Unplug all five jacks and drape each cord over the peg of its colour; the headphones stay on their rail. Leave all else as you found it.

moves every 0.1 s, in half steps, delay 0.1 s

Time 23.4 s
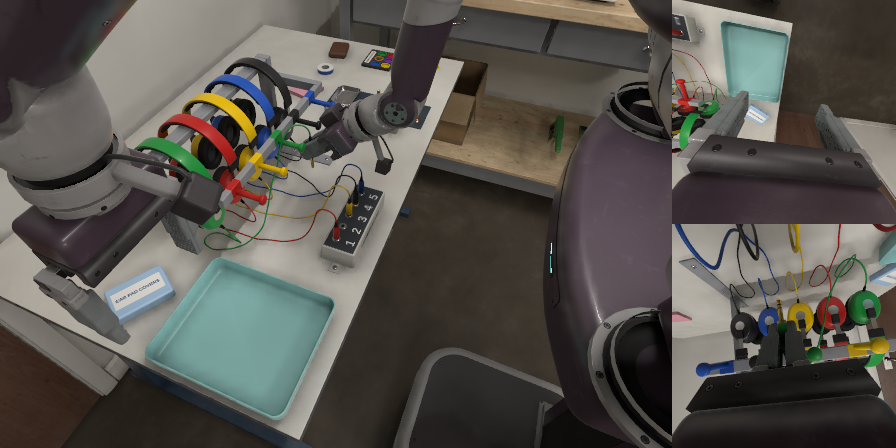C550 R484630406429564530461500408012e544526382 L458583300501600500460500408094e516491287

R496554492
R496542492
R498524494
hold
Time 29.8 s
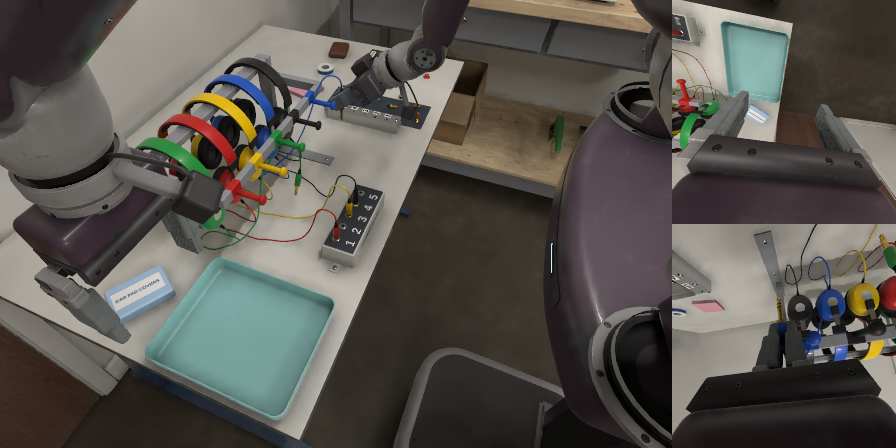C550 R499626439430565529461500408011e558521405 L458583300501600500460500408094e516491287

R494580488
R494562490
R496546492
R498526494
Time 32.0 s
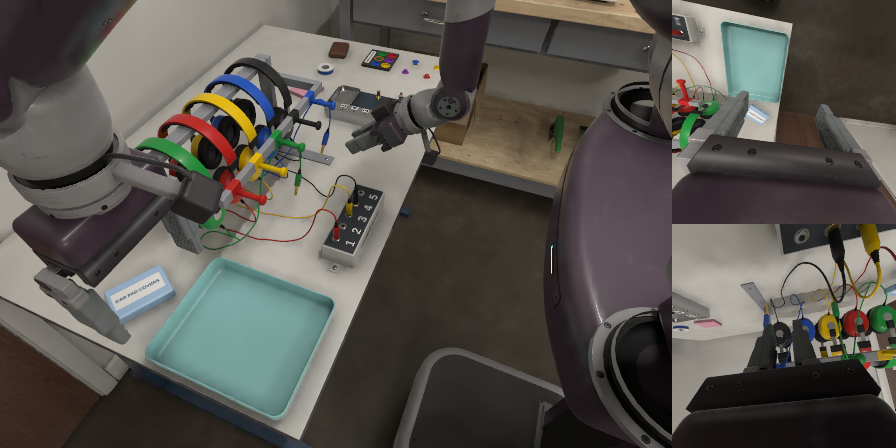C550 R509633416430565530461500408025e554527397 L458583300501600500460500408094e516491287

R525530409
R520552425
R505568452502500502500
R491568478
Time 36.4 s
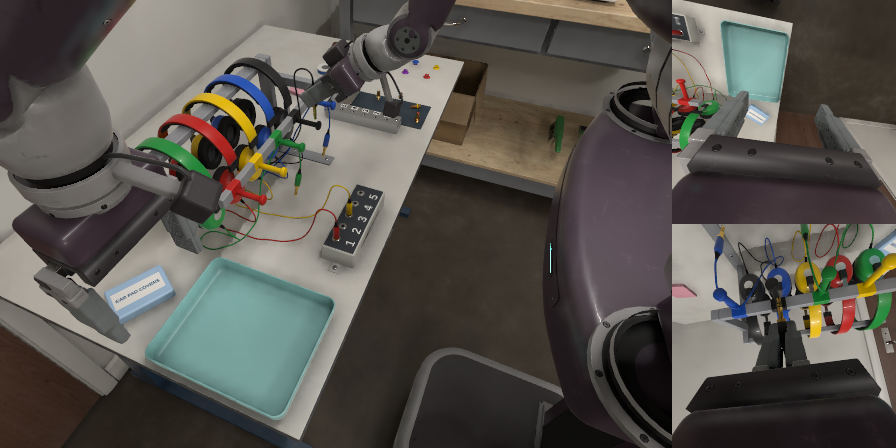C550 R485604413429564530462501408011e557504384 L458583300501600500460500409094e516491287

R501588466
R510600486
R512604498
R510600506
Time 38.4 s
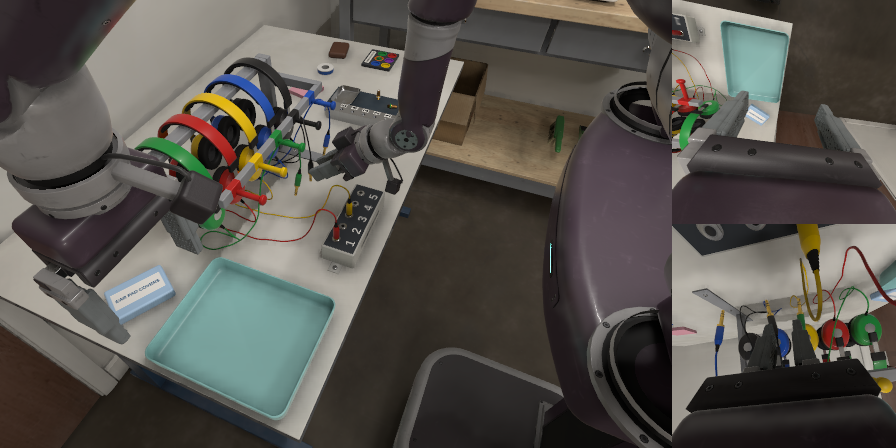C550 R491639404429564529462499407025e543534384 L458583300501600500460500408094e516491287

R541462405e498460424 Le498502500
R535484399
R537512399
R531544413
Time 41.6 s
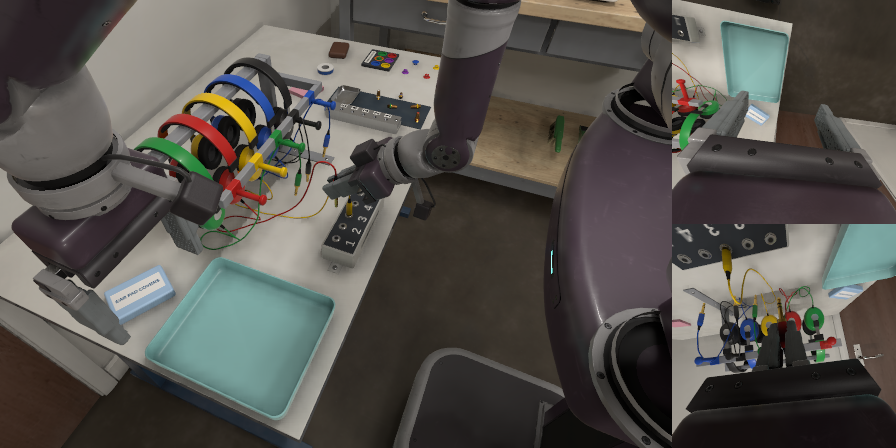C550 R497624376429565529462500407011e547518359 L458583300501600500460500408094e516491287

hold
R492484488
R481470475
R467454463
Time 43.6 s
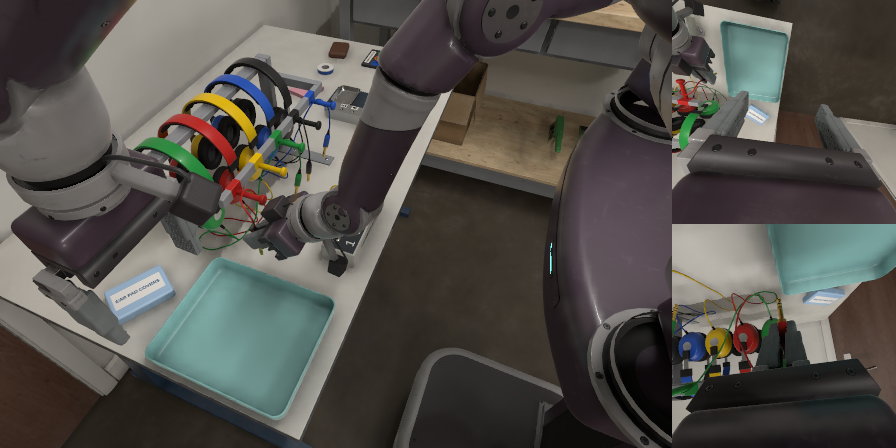C550 R464637358430565530462500408011e535535346 L457583300501600500460500408094e516491287

R504542512
R506524508
hold
R504500500
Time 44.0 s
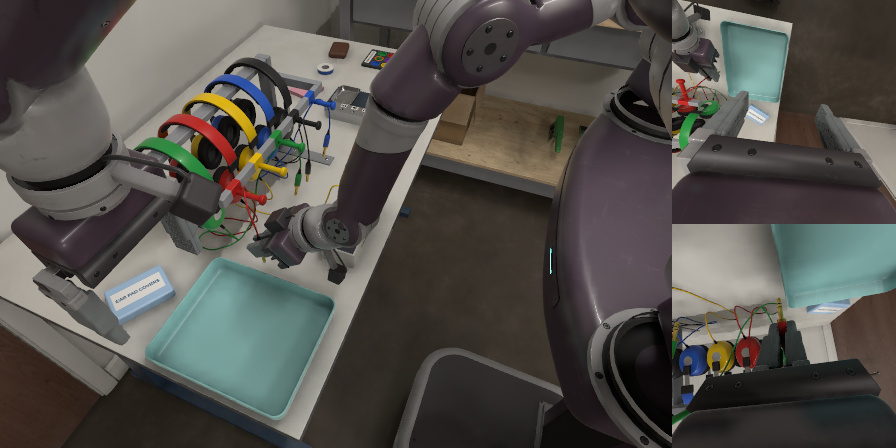C550 R464644360429564529462500408011e533543347 L458583300501600500460500408094e516491287

hold
R502498500500500500514
hold
hold
hold
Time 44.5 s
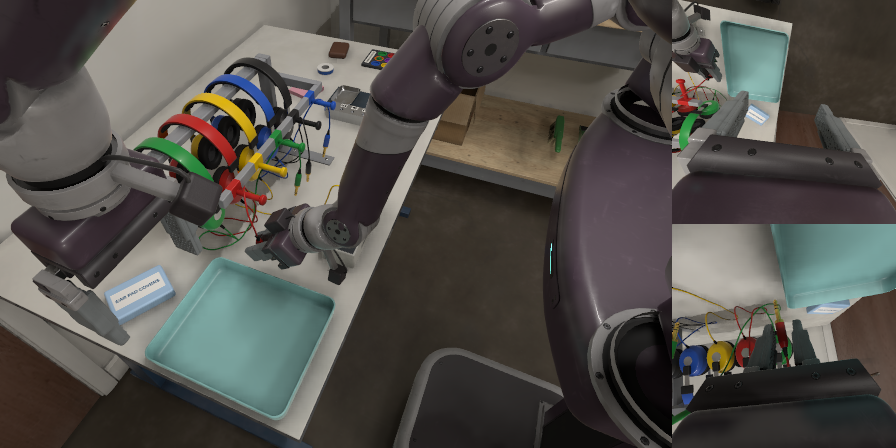C550 R464644360429564529462500408025e533543347 L458583300501600500460500408094e516491287

R506496500
R522488497
R544476497
R566464510500502502500
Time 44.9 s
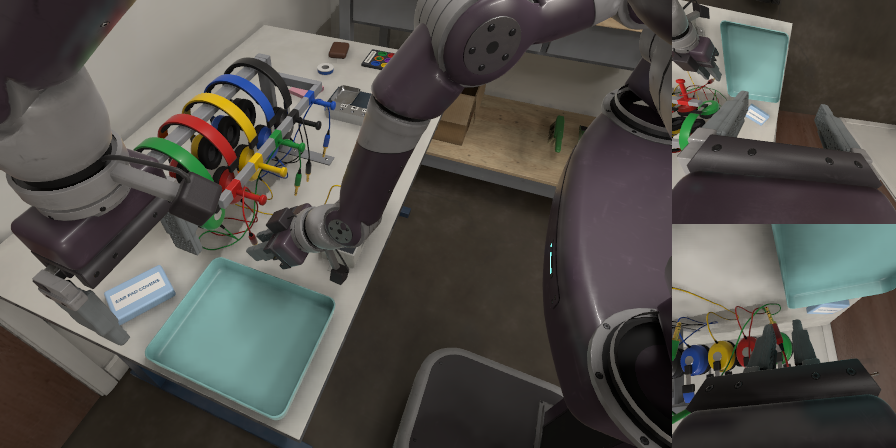C550 R465643359429565529462500407025e534542347 L457584300501600500460500408094e516491287

R581458529
R586458553
R584464571
R584480577
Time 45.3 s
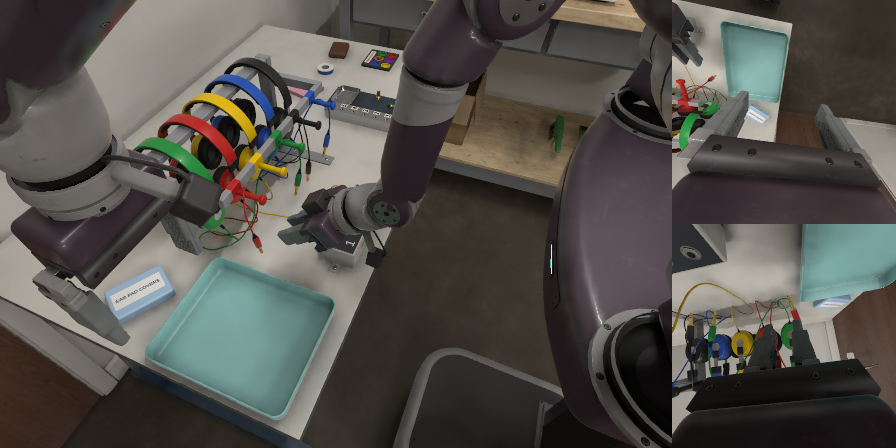C550 R481635364429564529462500408025e539531349 L458583300501600500460500408094e516491287

R586496577
R588514573
R584532569
R568554558
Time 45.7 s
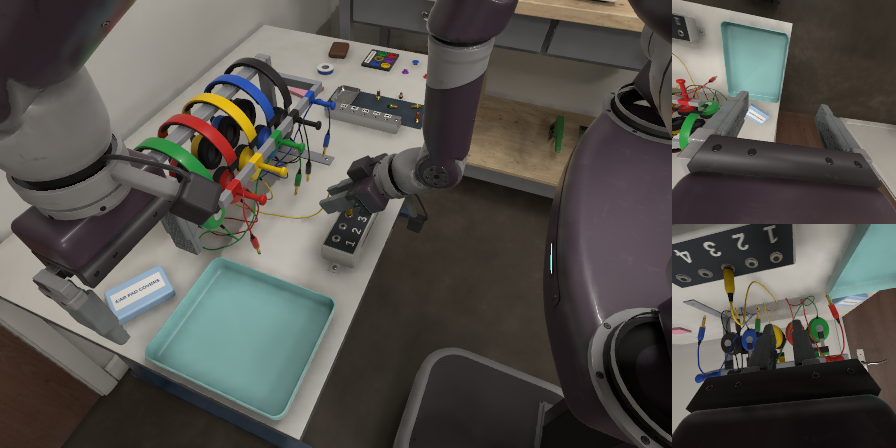C550 R498634379429564529462499408025e542527362 L458583300501600500460500408094e516491287

R547570547502500500500
R513568532
R487558522
R474542513
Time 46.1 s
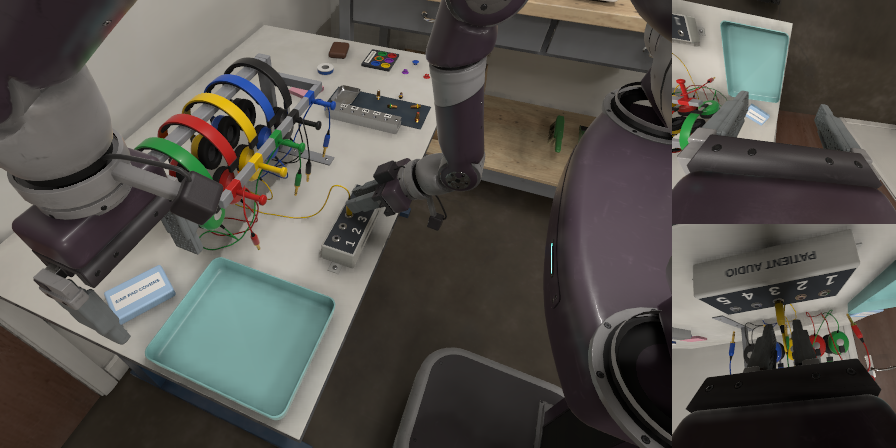C550 R507647389429564529462500408025e541541372 L458583300501600500460500408094e516491287

R476528509
R486512506
hold
R502500500
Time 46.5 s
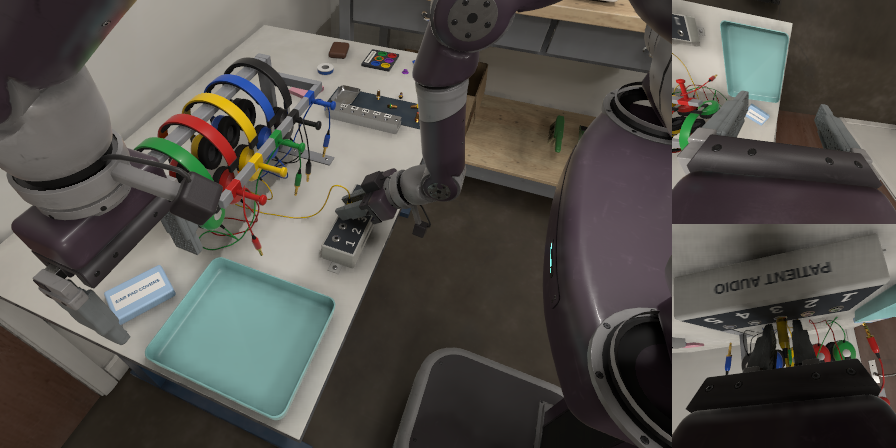C550 R503654391429564530462500408025e540548374 L458583300501600500460500408094e516491287

R502500500500500500475
hold
hold
hold
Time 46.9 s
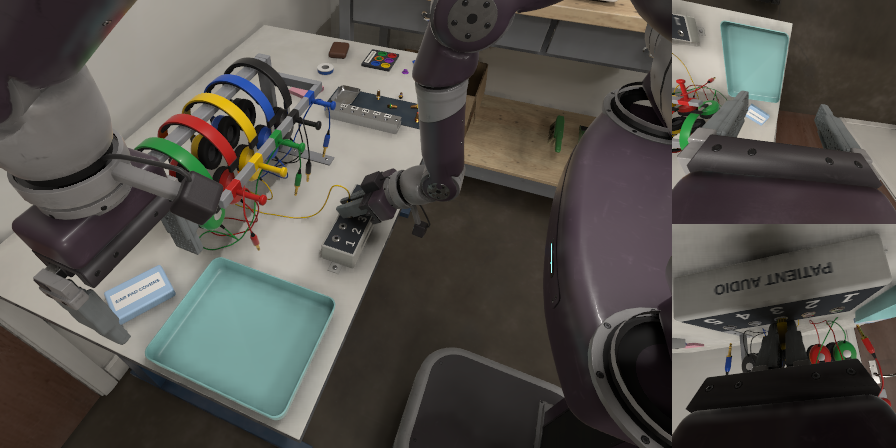C550 R503654391429564529462500408012e540548374 L458583300501600500460500408094e516491287

hold
hold
R502490500
R502480500
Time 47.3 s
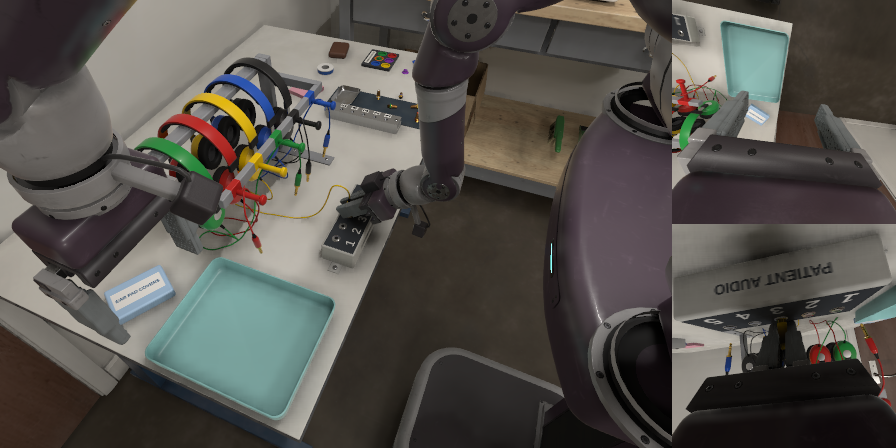C550 R503654391429564530462500408011e540548374 L458583300501600500460500408094e516491287

R502464500
R502450500
R502428500
R504416500
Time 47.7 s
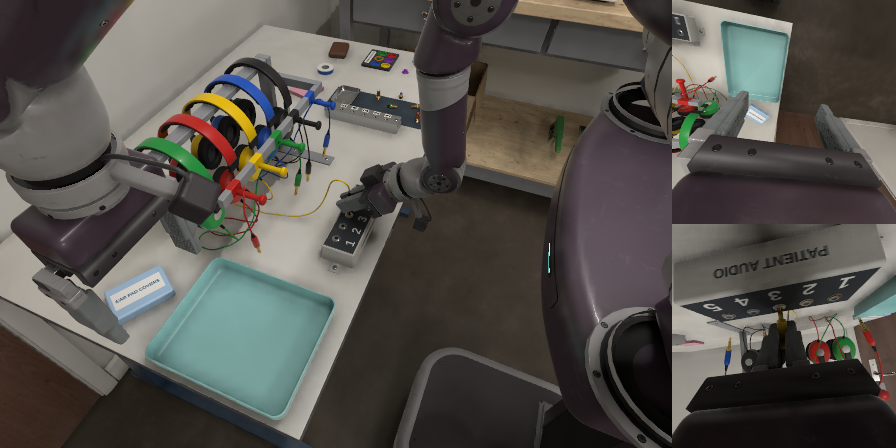C550 R503649391429565529462500408011e541542374 L457583300501600500460500408094e516491287

R502406500
R500404500
R502426500
R502454500
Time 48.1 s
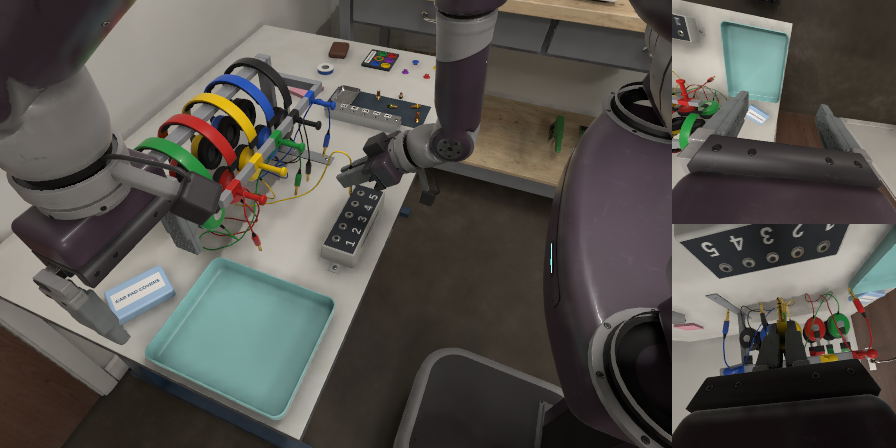C550 R503630391429564529462500408011e546524373 L458583300501600500460500408094e516491287

R502480500
hold
hold
R502498500
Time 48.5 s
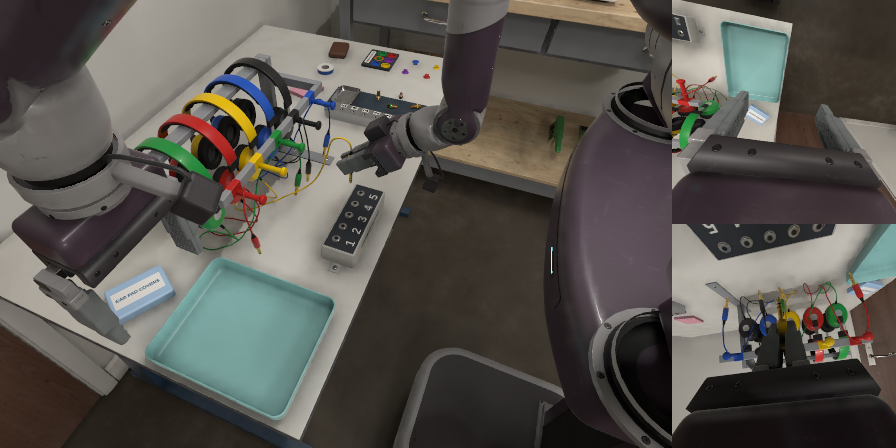C550 R503624391429564530462500408011e548518373 L458583300501600500460500408094e516491287

hold
R496488492
R487476480498502500500
R471456467
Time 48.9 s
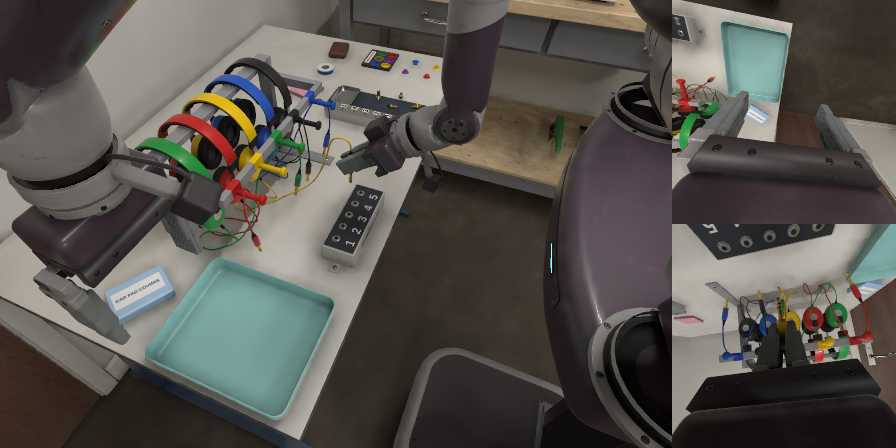C550 R502623391429564530462500408011e548517372 L458583300501600500460500408094e516491287

R457440461
R441430470
R426430492
R416442507
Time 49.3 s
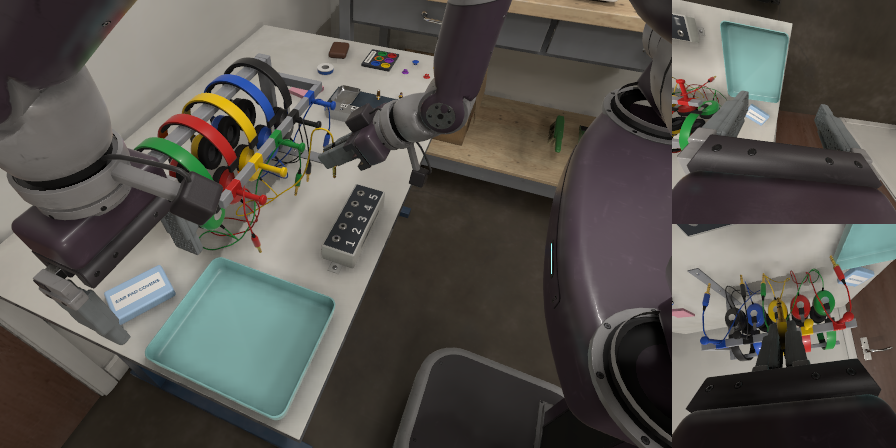C550 R493612384429564530461500408011e551508365 L458583300501600500460500408094e516491287

R408456511
R418480483
R438500444
R466534431
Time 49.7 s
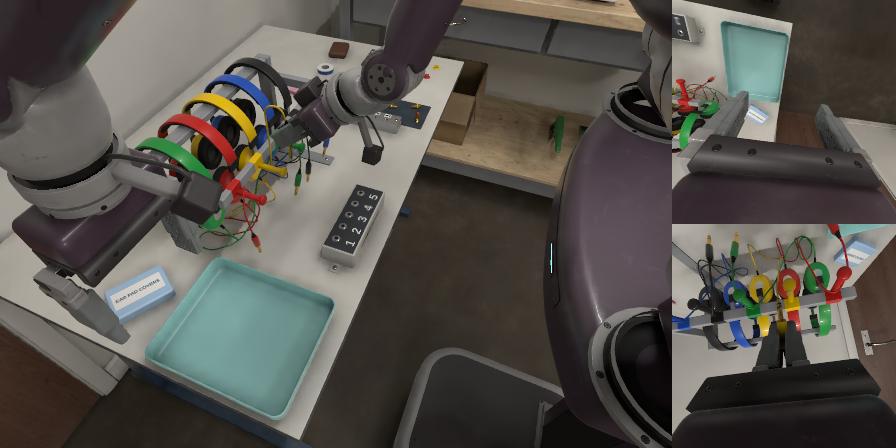C550 R475604385430565530461500408011e549505365 L458583300501600500460500408094e516491287

R490570448
R505598474
R512608492
R512610502
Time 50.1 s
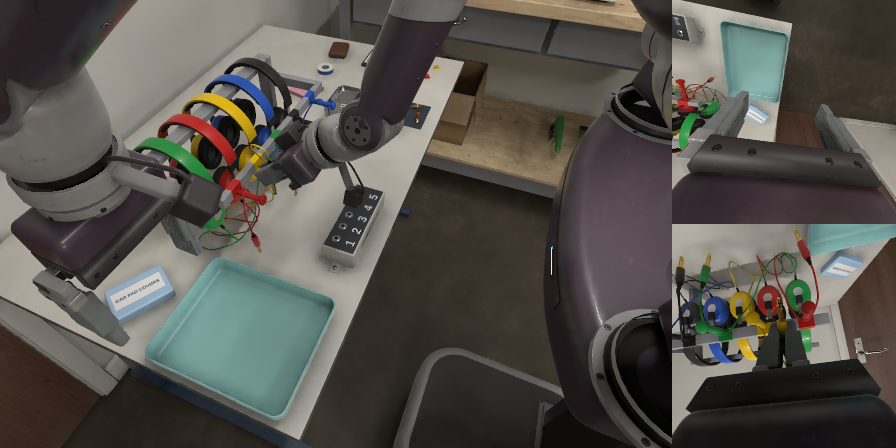C550 R470616374430564530460500408011e541516357 L458583300501600500460500408094e516491287

R510608508
R504596514
R499578518
R497560518
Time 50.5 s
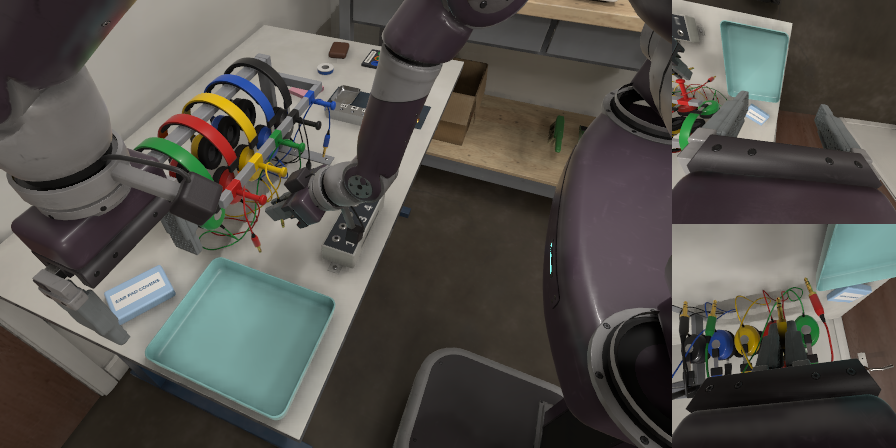C550 R471638375430564530461500408011e535535358 L458583300501600500460500408094e516491287

R496546516
R498530512
hold
hold
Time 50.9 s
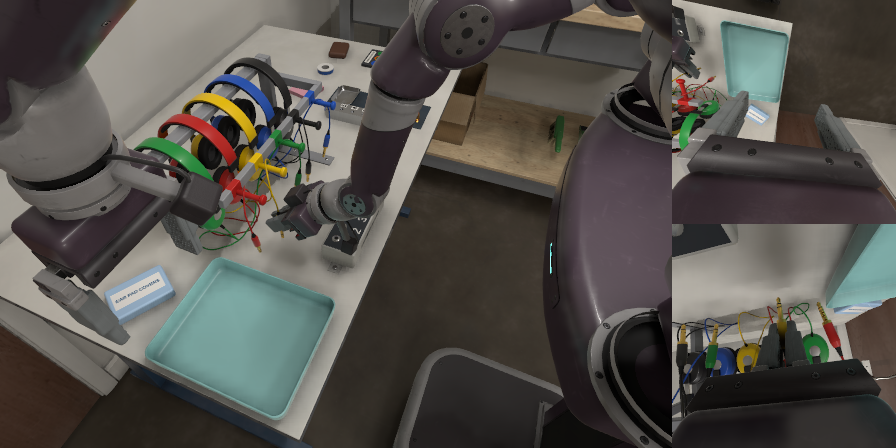C550 R469649378430564530461500408011e533546360 L458583300501600500460500408094e516491287

hold
hold
R502500502500500500514
hold
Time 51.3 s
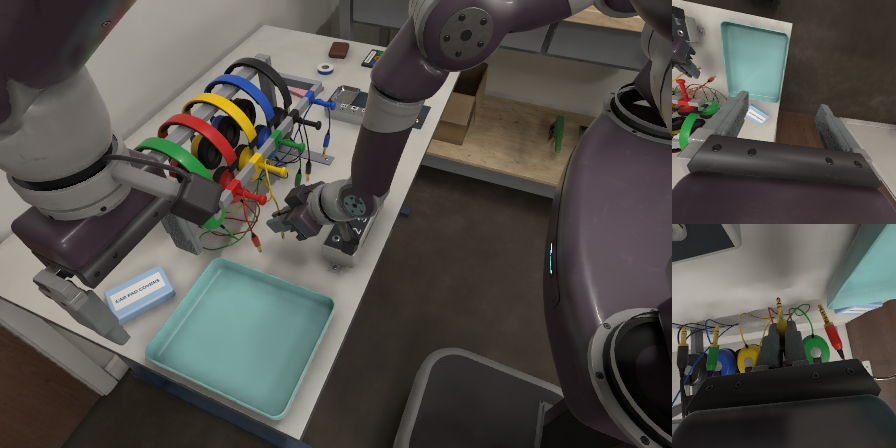C550 R469649378429564530461500408011e533546360 L458583300501600500460500408094e516491287

hold
hold
R508494498
R522486493500498500500
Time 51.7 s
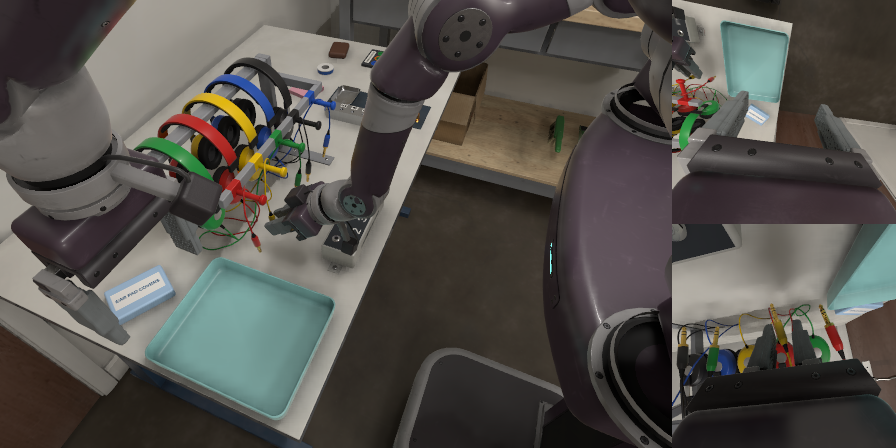C550 R469649378430564530461500408025e533546360 L458583300501600500460500408094e516491287

R540472485
R561452482
R573434484500500500540
R570420494500500500540
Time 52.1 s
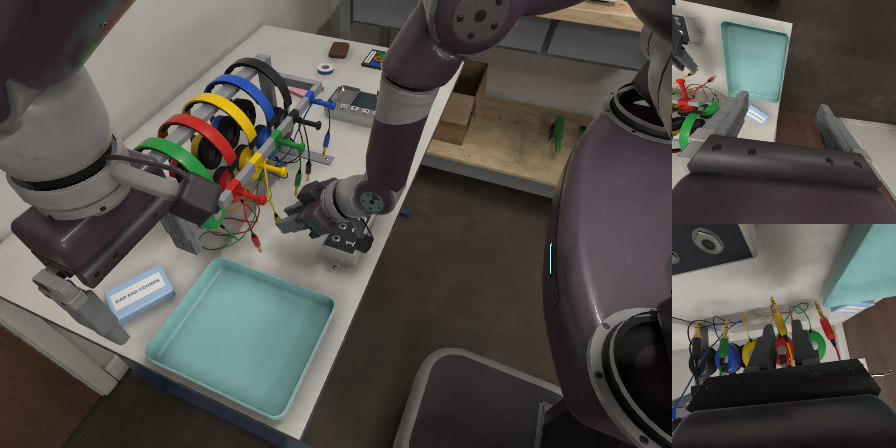C550 R477644376429564529462500408025e535539359 L457584300501600500460500408094e516491287

R564410504500500500540
R558404512500502500533
R558402516
R556404516
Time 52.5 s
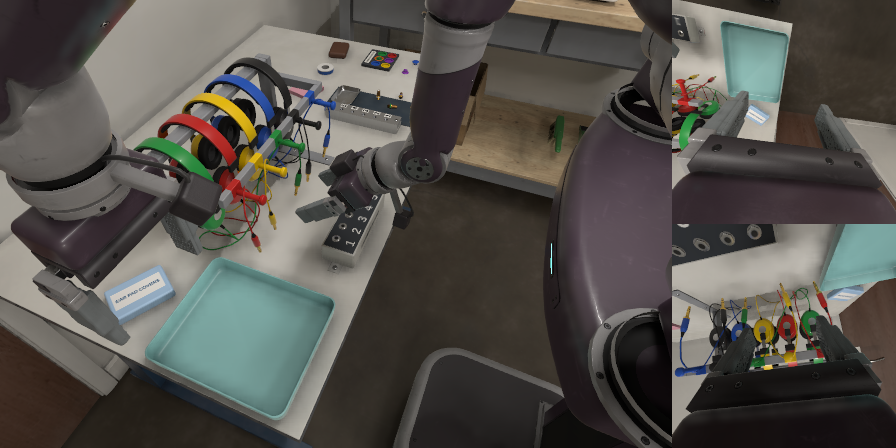C550 R490626375429565529462499407094e544520358 L458583300501600500460500408094e516491287

R552410514
R542426511
R530446509
R516470506
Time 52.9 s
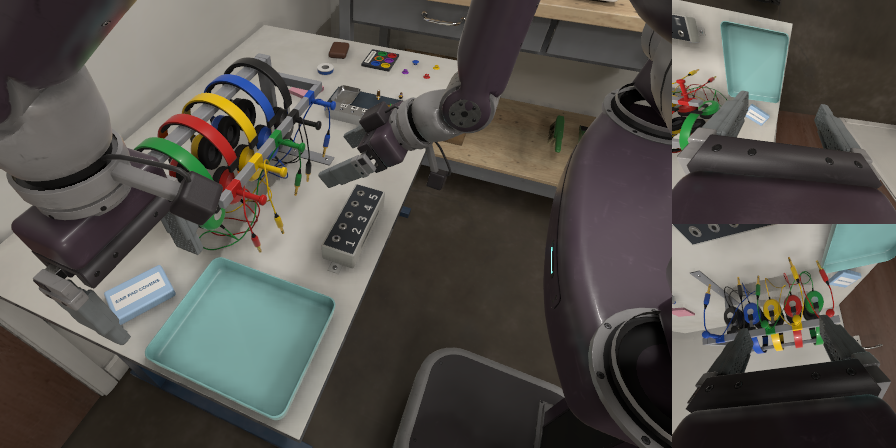C550 R501608378429565529462499408094e557502361 L458583300501600500460500408094e516491287

hold
hold
hold
hold
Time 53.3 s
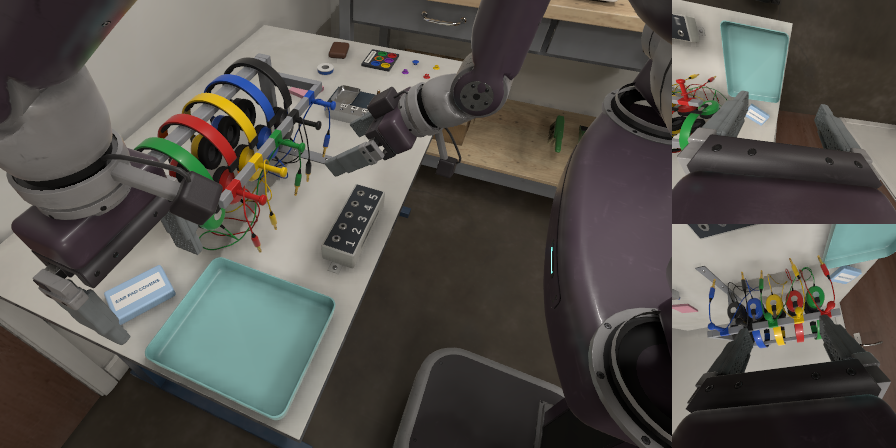C550 R502604378430565529461500408094e560499361 L458583300501600500460500408094e516491287

hold
hold
hold
hold
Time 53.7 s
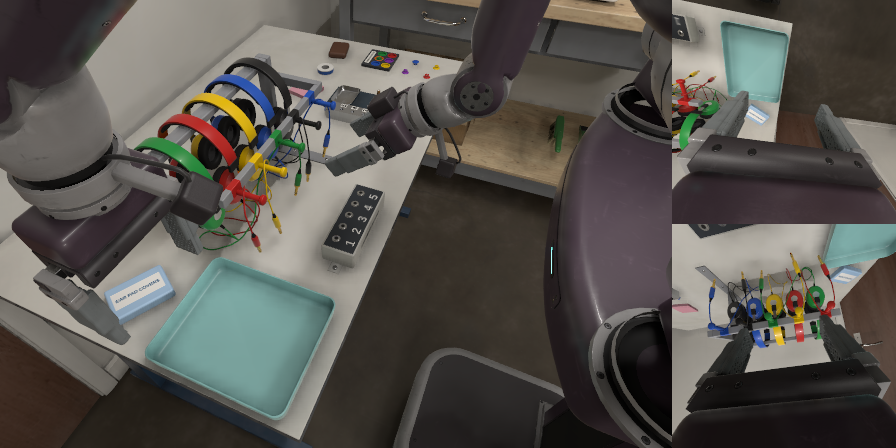C550 R502604378429565529461500408094e560499361 L458583300501600500460500408094e516491287

hold
hold
hold
hold
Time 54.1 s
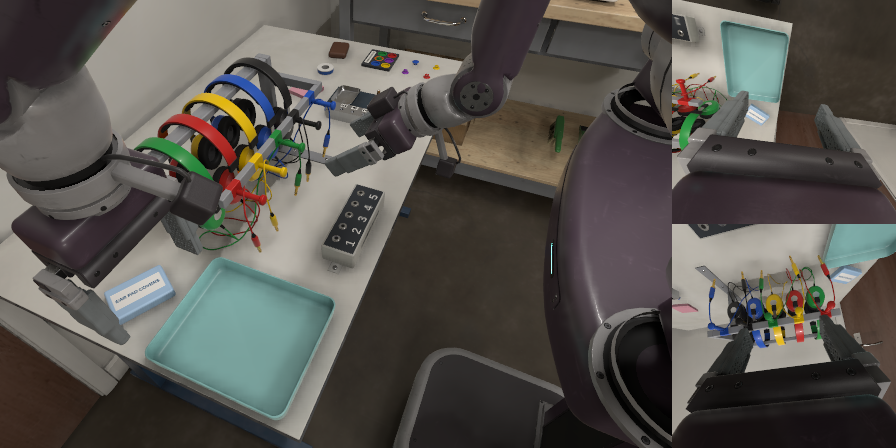C550 R502604378430565529461500408094e560499361 L458583300501600500460500408094e516491287

hold
hold
hold
hold
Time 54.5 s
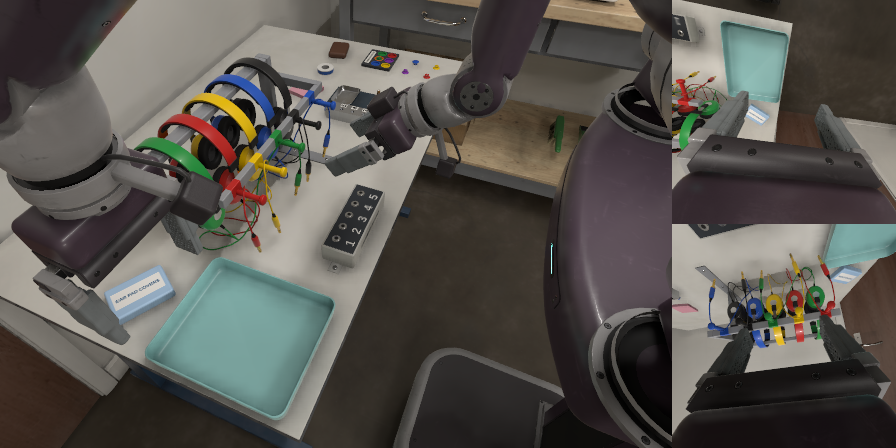C550 R502604378429565529461500408094e560499361 L458583300501600500460500408094e516491287

hold
hold
hold
hold
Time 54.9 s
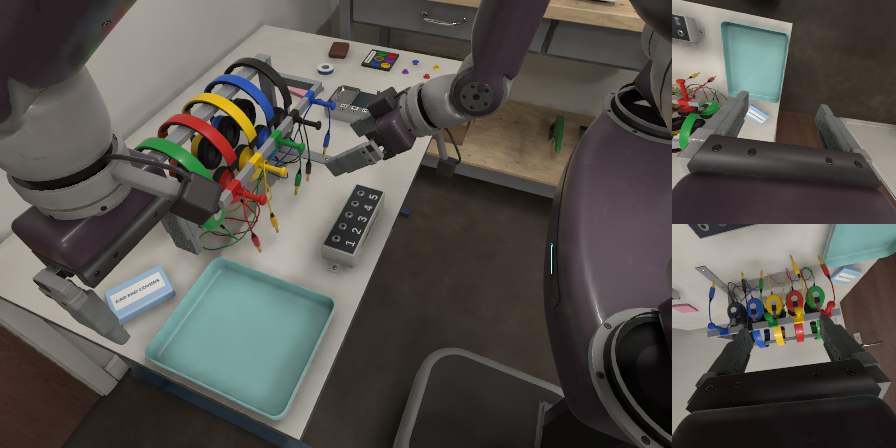C550 R502604378429565529461500408094e560499361 L458583300501600500460500408094e516491287

hold
hold
hold
hold
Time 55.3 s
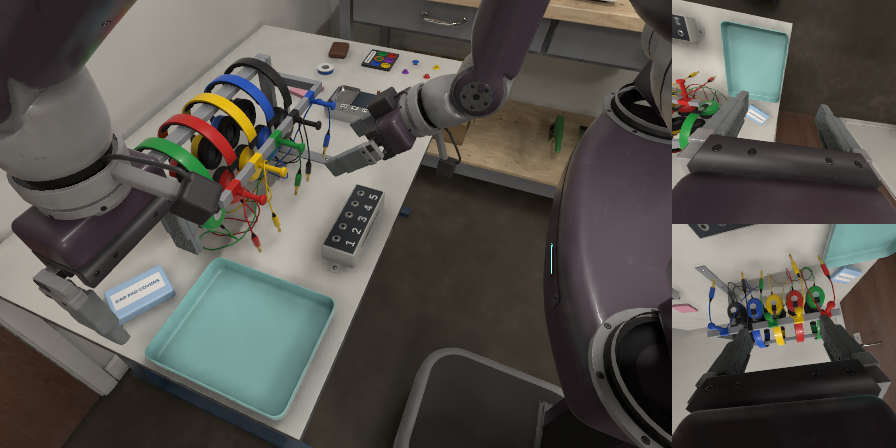C550 R502604378429565529461500408094e560499361 L458583300501600500460500408094e516491287

hold
hold
hold
hold
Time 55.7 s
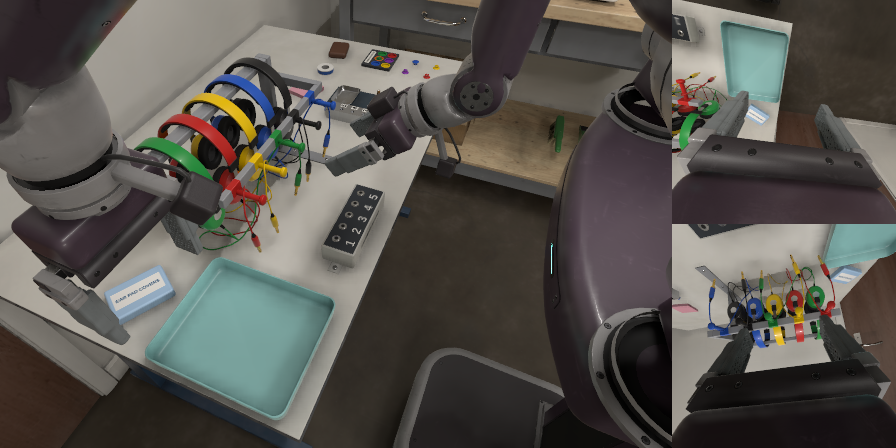C550 R502604378429565529461500408094e560499361 L458583300501600500460500408094e516491287

hold
hold
hold
hold
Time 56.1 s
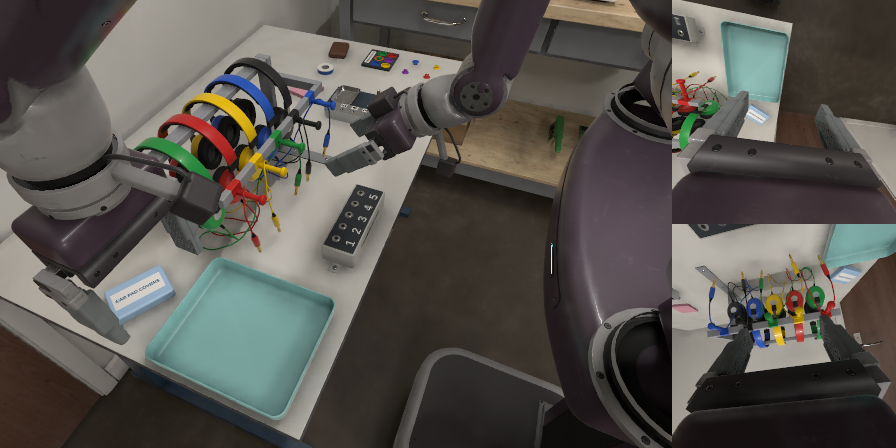C550 R502604378430565529461500408094e560499361 L458583300501600500460500408094e516491287

hold
hold
hold
hold
